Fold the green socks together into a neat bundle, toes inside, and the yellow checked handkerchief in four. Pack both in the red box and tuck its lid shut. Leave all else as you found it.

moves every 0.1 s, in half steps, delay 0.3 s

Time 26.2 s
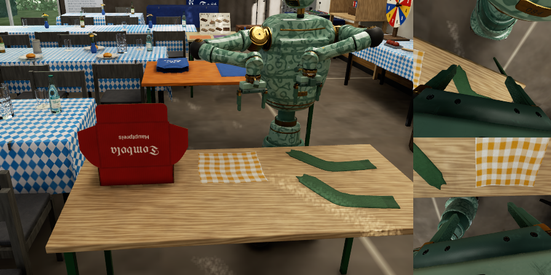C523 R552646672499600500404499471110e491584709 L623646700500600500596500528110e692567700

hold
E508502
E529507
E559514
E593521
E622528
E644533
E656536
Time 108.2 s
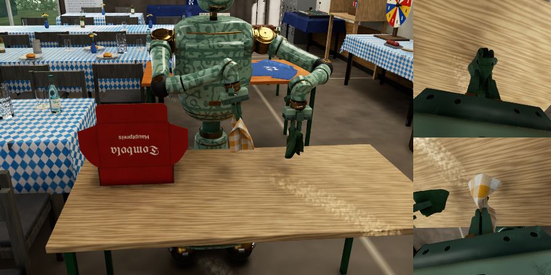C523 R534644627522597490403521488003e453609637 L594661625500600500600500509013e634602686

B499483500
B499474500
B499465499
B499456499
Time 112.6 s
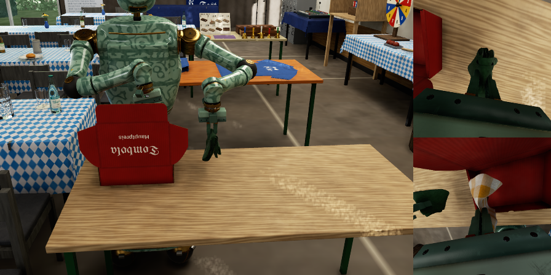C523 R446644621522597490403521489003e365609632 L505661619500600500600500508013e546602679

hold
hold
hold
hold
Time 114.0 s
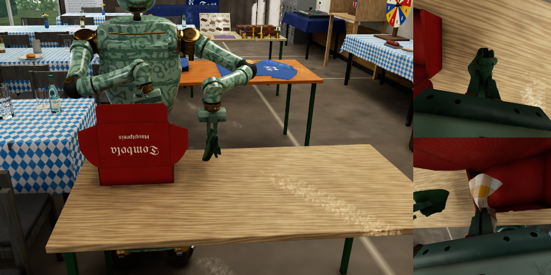C523 R446646621523597490403522489003e364611633 L505661619500600500600500508013e546602679

R477588494499500487500
R464580495498500491500 L498498501
R452570495 L478496498501500496500
R443564495 L458496495500500494500
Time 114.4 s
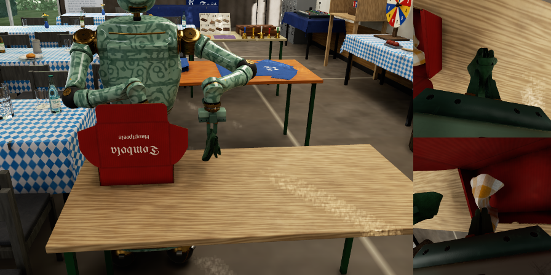C523 R443665619533594491406532489003e356626642 L505661619500600500600500508013e546602679

R438560494501500502500 L448496492500502492500
R435558495500502506500 L446494492500502492500
R435554495499502512500 L446494494502500492500
R435550497497502518500 L448494494502500494500
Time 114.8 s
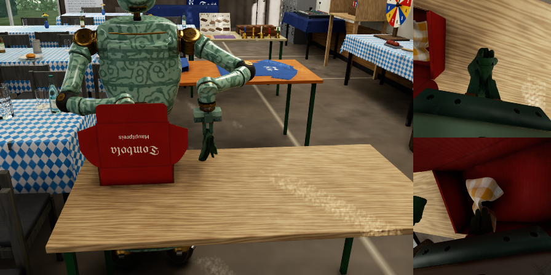C523 R430681618534594491406533489003e346631649 L497661617505600500600496508013e543603674

R433542495499502520500 L448494494502502494500
R433536497498504522500 L448494494500502492500
R431528496498504522500 L446494492500500492500
R435522497498502522500 L450494493500500492500
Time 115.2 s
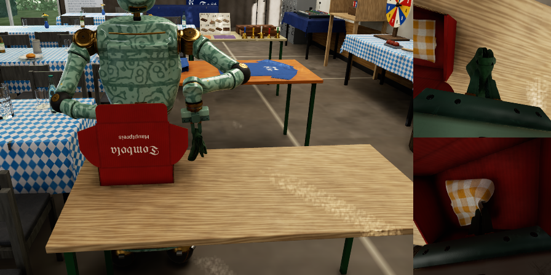C523 R416691617522597490403521490003e340632652 L486659616509600501599491507013e536604665

R459510497500502515500 L470496496
L490498499
R498500499499500502500
hold
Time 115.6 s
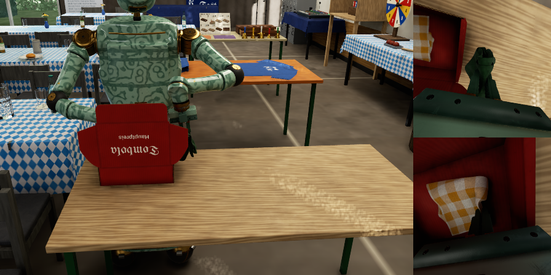C523 R406695616510599489401509491003e336631653 L478659615514599501599486508013e529603658

hold
hold
hold
hold
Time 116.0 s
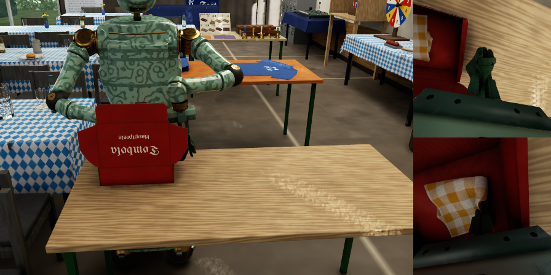C523 R406695616509599488401508491003e336631653 L478659615514599501599486508013e529603658

R494500500499500502527
R485500500499500504500
R480500499501502504500
R480494499501500504500
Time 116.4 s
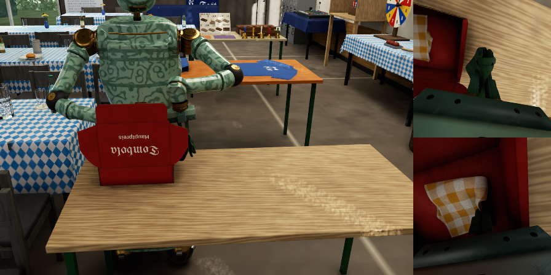C523 R405695616509599488401508491023e336631653 L478659615514599501599486507013e529603658

R485462500
R496432501499492502500 L501498502
R520438503501470504500 L515498504
R541466509504444507500 L532500504
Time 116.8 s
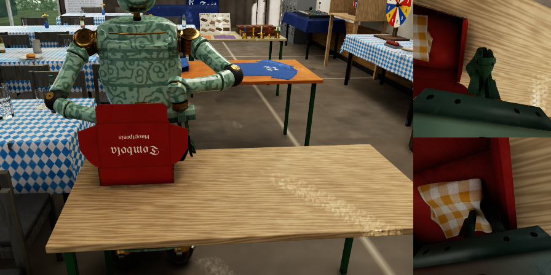C523 R401692616506599489401505491030e333629652 L478659615514599501599486507013e529603658

R555488513508432508500 L543500503
R557498513508430508500 L541500503
R555502511506430508500 L524498502
R553502512504428507500
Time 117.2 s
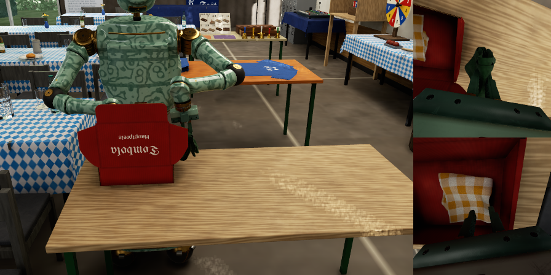C523 R408684617505600493409502459030e338626647 L483659615514599501599486507013e532603661

R555504513504428507500
R556510515502428507500
R558516515501428504500
R557522519500430500500
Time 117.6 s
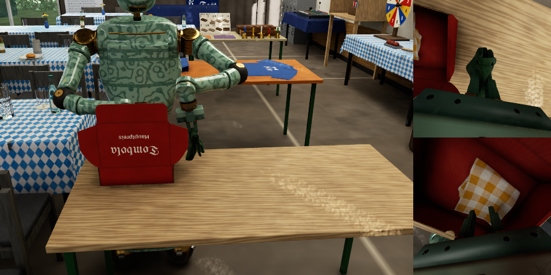C523 R420685620501600499441500419030e351625643 L486659615514599501599486507013e534602662

R557526519500430500500
R553526518500434500500
R534514511500456500500
R513504506
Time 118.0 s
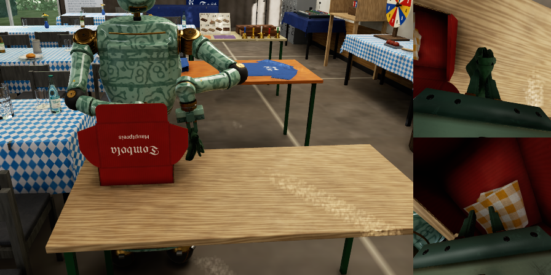C523 R432689623500600500488500401030e363626643 L486659615514599501599486507013e534602662

hold
hold
hold
hold
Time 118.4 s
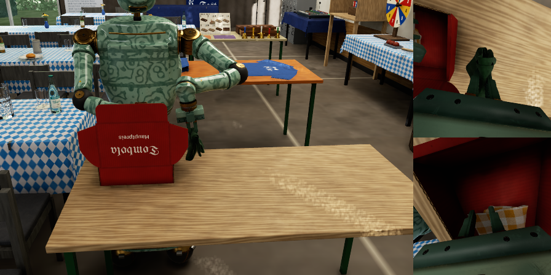C523 R436691624499600500508500400030e368626644 L486659615514599501599486507013e534602662

R499518498498500499514
R495536495496500499500
R497538495
R499528498
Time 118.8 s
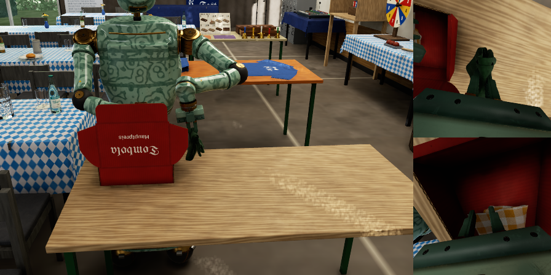C523 R436694624500600499508499400044e368627644 L486659615514599501599486507013e534602662

R500514500
hold
R498504501
L500500500
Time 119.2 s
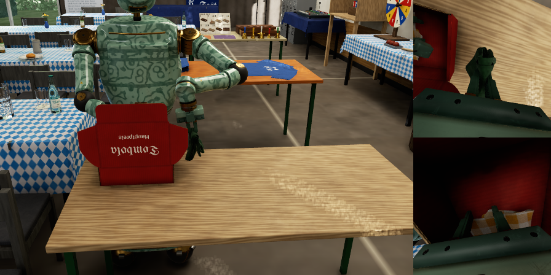C523 R436698623500600498508498400044e369629646 L486659615514599501599486507013e534602662

R499504504500500500469
R498504516
R497504528
R496504524
hold
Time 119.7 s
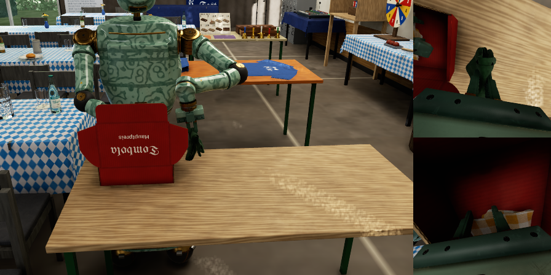C523 R436698624500600498508498400015e368629646 L486659615514599501599486507013e534602662

hold
hold
R499476504
R497448503
R485428494502502499500
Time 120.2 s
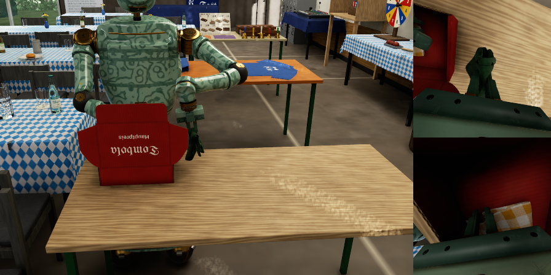C523 R436698627500600497508498400014e367630646 L486659615514599501599486507013e534602662

R475440491502504499500
R483468495501502498500
hold
hold
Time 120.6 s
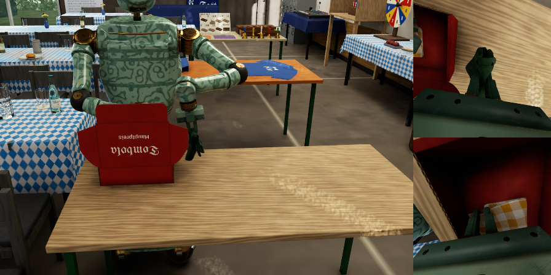C523 R434688626501600498507498400013e363626643 L486659615514599501599486507013e534602662

R465470491501504496523
R429442479502508494500 L494500500501500498500
R410428472502512492500 L459502497501500490500
R412428472502512492500 L423504494501500482500
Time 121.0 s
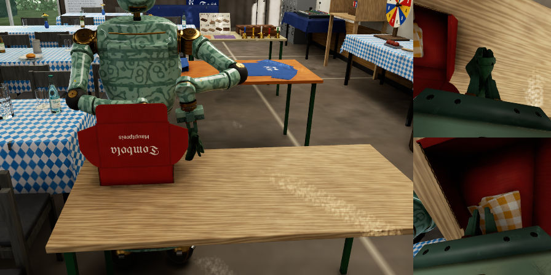C523 R432685626501600499506499400013e359625642 L486659615514599501599486507013e534602662

R410430472501512490500 L405506491502500476500
R408432471501512490500 L403508491502500476500
R406436471501512488500 L408516494502500476500
R406442473500512485500 L417526494501502473500e384506455
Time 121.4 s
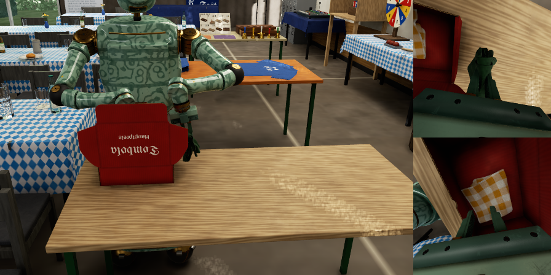C523 R414670621507600499498499400036e338617640 L476660615522598502597478508013e522601652

R402448472498514483500 L427538495501502473500
R400452473498514483500 L437550496502500476500
R400452473497514481500 L455562498501500482500
R404452470497514481500e423470562 L473572499500502485500
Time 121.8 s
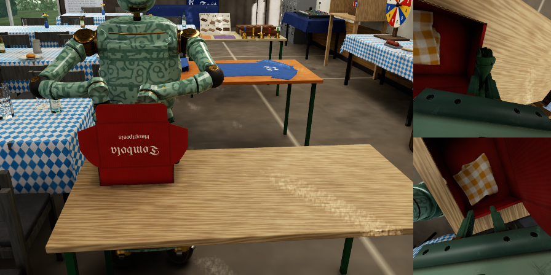C523 R392657614519598497488499401036e317609646 L456665613542591503590458507013e498602641

R415448463497508481500 L481572501500500492500
R429442450497500481500 L477570500499500496500
R471438432499484481500 L471564499
R513438419498470483500 L466556497
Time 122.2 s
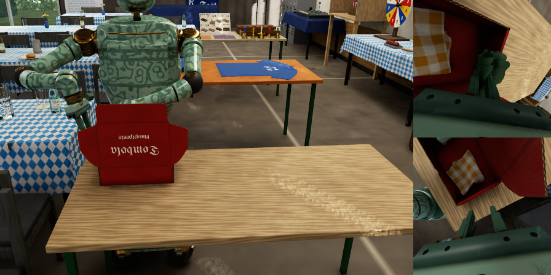C523 R373646607532595493479499402036e301602658 L448679612552585505585447507013e481610643

R546440415497462487500 L462546496
R552446421497462489500 L460538495
R536466452498476493500 L473522499
R515488483499490498500
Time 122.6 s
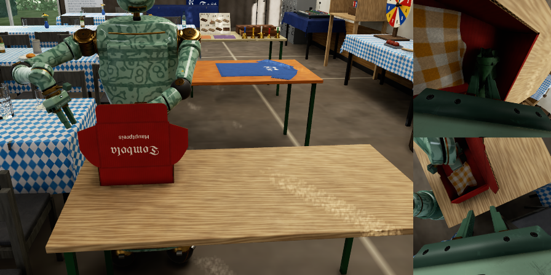C523 R370635594543590497493500400036e307600650 L442690612553585504584447507013e468616648

hold
hold
hold
hold
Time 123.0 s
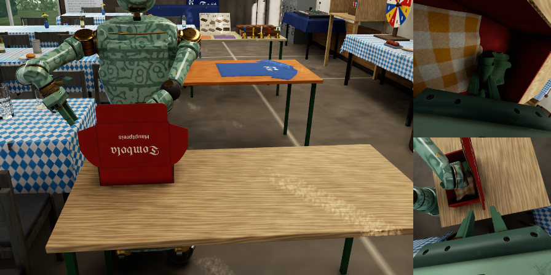C523 R376629585547588503508499400036e315598643 L438693611553585504584447507013e462617649

L499500502
R500500500
hold
hold
hold
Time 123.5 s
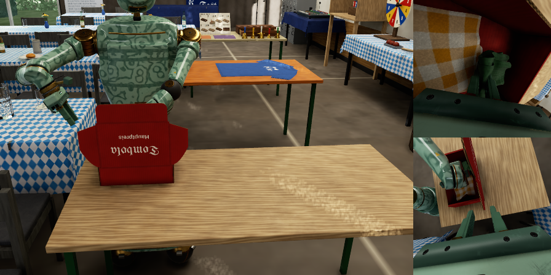C523 R376630585547588503508499400036e315598643 L438693612553585504585447507013e462617650

hold
hold
hold
R499500502
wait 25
L496500501500500500527
L492500500
L490496499
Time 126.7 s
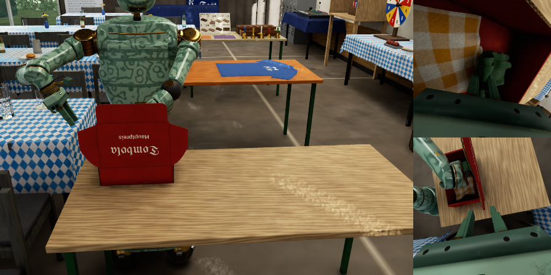C523 R376630585547588503508499400036e315598643 L438693612553585504585447507013e462617650

L487488501501500504500
L480466499501500513500
L478440498499502520500
L489422501499508529500
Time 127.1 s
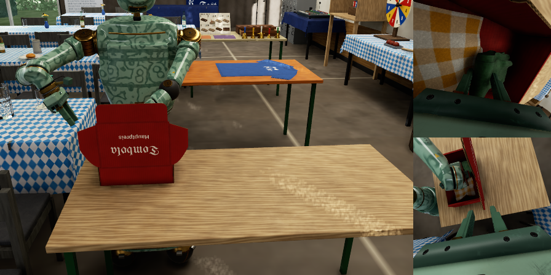C523 R376630585547588503508499400036e315598643 L435692612551586504586449506040e460617650

L508414508501516535500
L536414514504528538500
L557414519506536541500
L571418521504542540500
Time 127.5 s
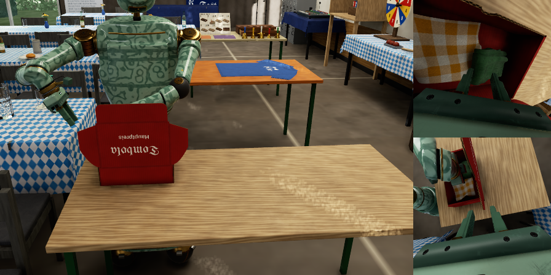C523 R376630585547588503508499400036e315598643 L433678612534594501594466501040e478612644

L578422519502546538500
L586434513498550532500
L595446507491552527500e618502571
L603458503486554521500e608506583
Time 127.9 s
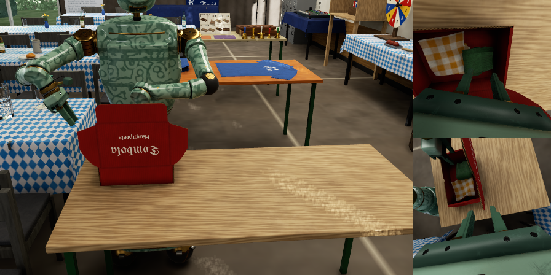C523 R376630585547588503508499400036e315598643 L446661616506600497596493473040e509608648

L606462499483556518500e598502590
L608464498481558518500
L605464495481556518500
L595460486481558518500
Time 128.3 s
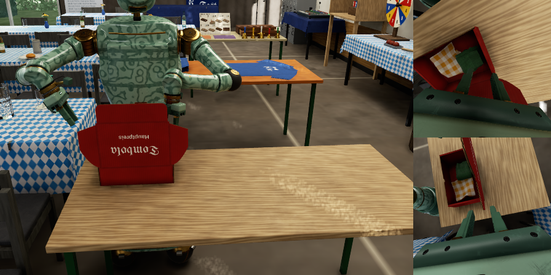C523 R376630585547588503508499400036e315598643 L470650616484598488575504434040e532609664

L578454473483560518500
L539448446485558517500
L500444423490554516500
L470442409492550514500
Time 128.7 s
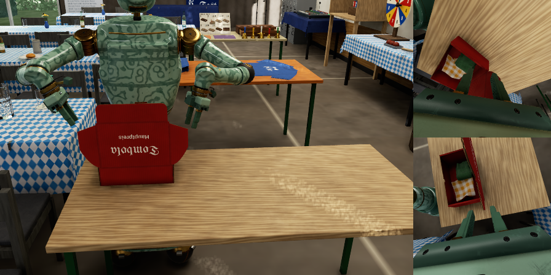C523 R376630585547588503508499400036e315598643 L487643613468594486546502411040e545605679

L461448413494542513500
L473468445496524507500
L489488480
hold
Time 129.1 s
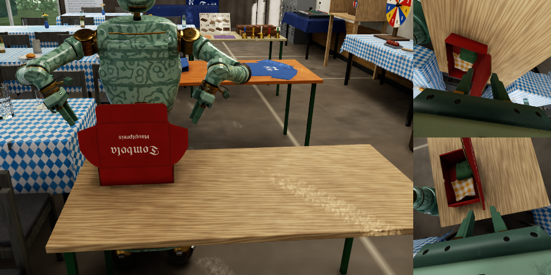C523 R376630585547588503508499400036e315598643 L483630594453588496509500400040e535602664

L499500502
L500500500
hold
L499500502500502500500
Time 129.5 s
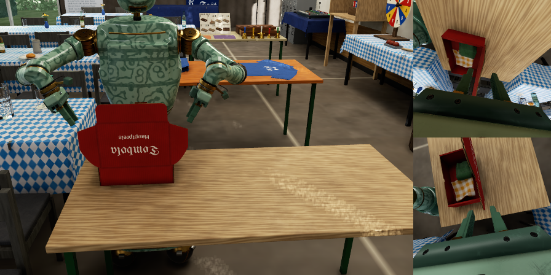C523 R376630585547588503508499400036e315598643 L482630593453588496508499400040e533602661

L499500502
hold
hold
R514526502 L484526500500500500495
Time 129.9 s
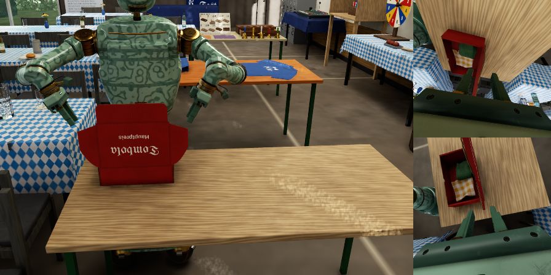C523 R376630585547588503508499400036e315598643 L482630593453588496507499400040e533602661

R528554503 L469552498
R531562502 L466562497
R527550501 L472552497
R524544504 L476544498
R522540504 L477538500
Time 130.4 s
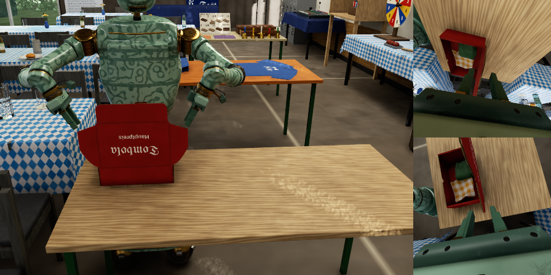C523 R380637585547588503508499400036e317603643 L478637593453588496507500400035e530606660

R512524501 L487524501e489522503
hold
hold
hold
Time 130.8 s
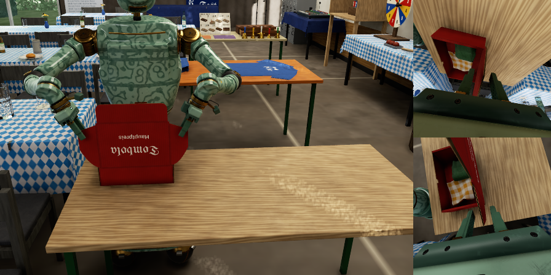C523 R385646585547588503508499400036e320607643 L473646592453588496507500400035e526611661

hold
hold
R502500501500500500465 L500500500498500499465
hold
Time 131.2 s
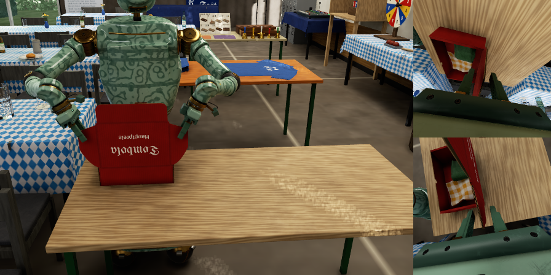C523 R385646586547588503508499400036e320608643 L473646592453588496507499400035e526612661

hold
hold
R499498504500512500500 L499498504500488500500
R499498510500530500500 L497498512500470500500
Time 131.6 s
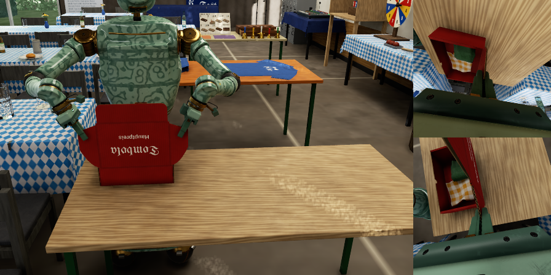C523 R385646585547588503508499400003e320608643 L473646592453588495507499400002e526612661

R502498517498544499500 L495500517500458500500
R503500521498548499500 L494500521500452500500
R503500519500548500500 L493500519500452500500
R503500519500548500500 L491502518500452500500
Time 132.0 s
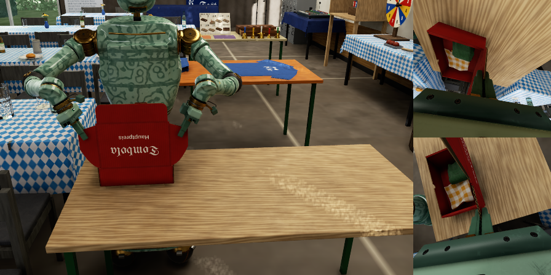C523 R385646587547588494490499401002e316608647 L473646594454588487525499403002e530613665

R506500518498548499500 L491502518498452499500
R507500519498548499500 L489502518498450499500
R509500519498550499500e496512514 L489502518498452499500e500514515
R510502517497550497500 L488504515498452499500
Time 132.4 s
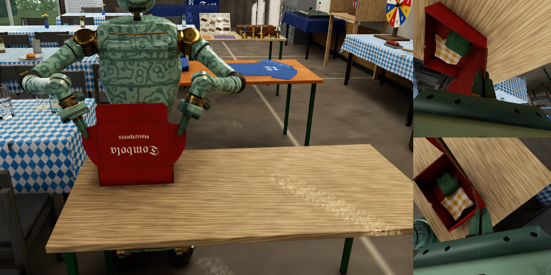C523 R386647591543587477456498410002e310609652 L471646598461587470557498418002e534615671

R512502518497548497500 L488504515496452501500
R512502518495546497500 L487504517496452501500
R511506520493546496500 L485506519494454500500
R513508522491546495500 L485510519489454501500
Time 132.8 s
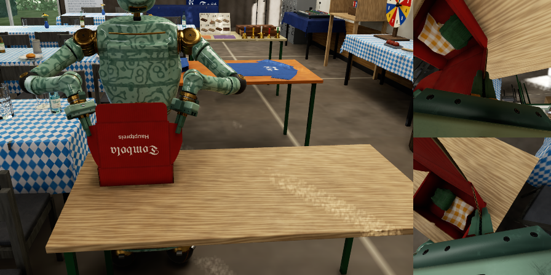C523 R388647595533586461427497431003e310612654 L469647601473586456582497443002e534618674

R512510524487546494500 L484512523487454503500
R514512526486544492500 L484514523482456504500
R513516528482542491500 L483518524480458505500
R513518530478540490500 L485522527476460506500
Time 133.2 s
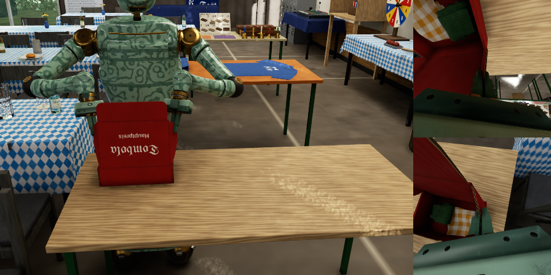C523 R391648600519580443407496463003e314617655 L465648606490580441597496478002e530623675

R510522532474536489500 L486526529471464507500
R509528536468530487500 L487530532469470508500
R505534536464522488500 L491536533463478507500
R502538538459514491500 L495542536460486504500
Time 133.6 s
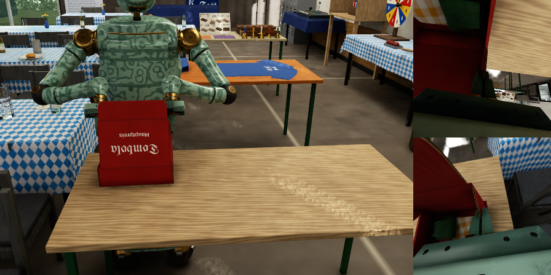C523 R393651605508568427401499488003e320629661 L462651611503568427600499504002e522634682

R499542535456508494500e493520542 L497548534457492499500
R496546532453504496500e497514534 L499550533455496496500e506508539
R498536524463502498500 L501542527466498495500
R498518514481500501500 L502524515482500497500
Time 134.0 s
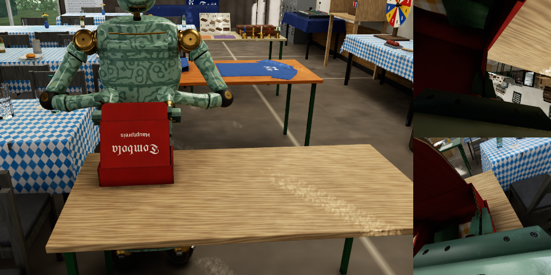C523 R394660614504539408400506499003e321636672 L460659619511539409599506514002e522639693

L501508504
hold
hold
hold
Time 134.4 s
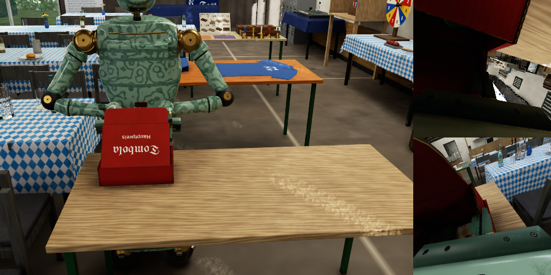C523 R394664616504527404400506497002e321637675 L460663621511527404599506513002e523640697

hold
R501498498
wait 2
R500498500
hold
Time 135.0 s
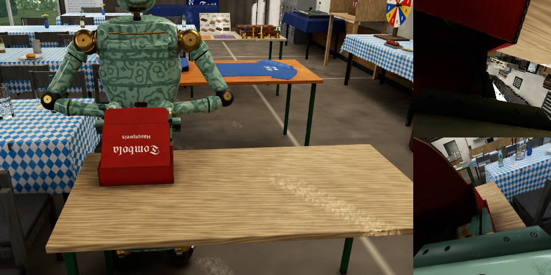C523 R394663616504528404400506497002e321637675 L460663621511527404599507513002e523640697

L500504500502498501540
L500504500502498499540
L500502500501500498536
hold
L502500501500500500500
L500500500e490514530
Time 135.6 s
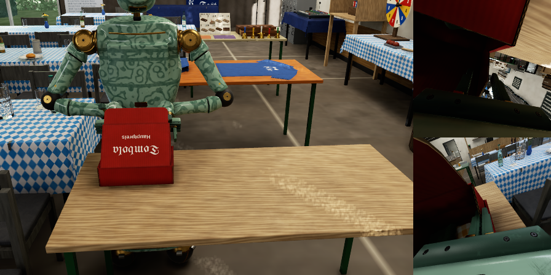C523 R394663616504528404400506498002e321637675 L460663621511528405599506514046e522640697

Le475528564
L498498501e464532581
Le457528584
Le449526582
